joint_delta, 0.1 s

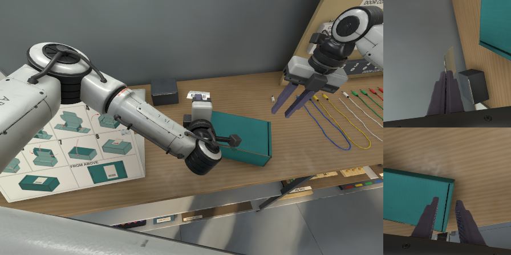R joints 77 35 -66 75 81 -97 42, 559 -211 166, 1 14 -99, -9 -99 -14, 34. L joints 85 11 -118 110 9 -105 29, 554 63 182, 95 17 -26, -26 0 -97, 0. Torso joints 392. Base. Head 10 52. Camera 144 13 554, 61 11 -79, 17 -98 0

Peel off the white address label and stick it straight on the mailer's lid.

R500500500501500500500500 L500472527523523513474499 B500500500 E499499
